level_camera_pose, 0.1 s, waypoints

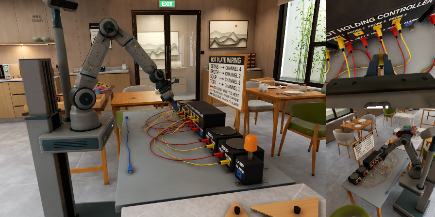R 71 304 1190, 49 87 -5, -8 -1 -100, 12. Base. Camera 441, -1 24 97, 100 3 0
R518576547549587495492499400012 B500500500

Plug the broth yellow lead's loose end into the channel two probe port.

R520578553549587501502500400000
